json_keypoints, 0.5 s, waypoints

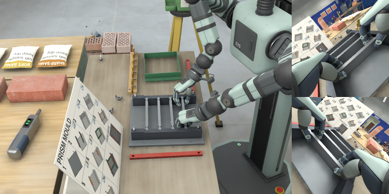R 416 17 40, 10 23 -97, 98 -19 5, 7, tips 13 30 104, 17 51 106, 3 49 107, -11 45 102. L 465 128 40, -7 -30 -95, -88 47 -8, 7, tips 11 -29 105, 17 -50 105, 4 -48 105, -11 -45 103. Base. Camera 996 1094 1065, -28 -73 -63, -92 40 -5
{"right": {"points": [404.9, -10.9, 156.5, 403.1, 19.8, 39.7, 429.7, 14.5, 41.1], "thumb": [12.9, 30.2, 104.4], "index": [16.7, 51.4, 105.6], "middle": [2.9, 48.5, 106.6], "ring": [-11.1, 45.3, 101.8]}, "left": {"points": [473.6, 163.9, 154.8, 453.3, 134.9, 39.3, 477.3, 121.8, 41.6], "thumb": [10.7, -29.0, 104.9], "index": [17.0, -49.8, 105.4], "middle": [4.2, -48.4, 105.5], "ring": [-10.6, -44.5, 102.5]}, "base": [0.0, 0.0, 0.000]}

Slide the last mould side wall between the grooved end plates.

{"right": {"points": [404.8, -9.6, 155.1, 397.4, 22.4, 38.2, 433.6, 15.3, 39.8], "thumb": [11.5, 25.2, 104.1], "index": [16.7, 56.5, 105.3], "middle": [2.8, 55.1, 106.0], "ring": [-11.1, 51.4, 101.8]}, "left": {"points": [473.4, 166.3, 150.2, 446.7, 139.9, 34.6, 480.7, 121.7, 37.4], "thumb": [11.7, -24.4, 104.7], "index": [16.4, -55.4, 105.4], "middle": [4.2, -54.2, 105.4], "ring": [-10.0, -54.8, 101.2]}, "base": [-0.1, 0.1, -0.001]}
